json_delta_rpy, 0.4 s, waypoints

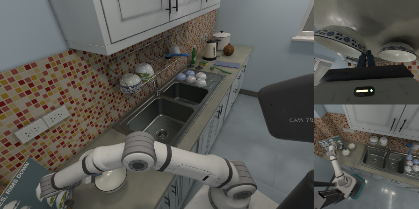R 540 371 924, 19 -67 -72, 77 55 -31, 5. Base. Camera -4 398 1630, 63 -50 -59, -67 -74 -8

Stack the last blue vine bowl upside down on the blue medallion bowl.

{"arm": {"position": {"x": 13.4, "y": -97.4, "z": 32.2}, "rotation": {"roll": 19.5, "pitch": 14.2, "yaw": -2.6}, "grip": 0.00}, "base": {"forward": 0.2, "left": 0.0, "turn_left": 0.0}}
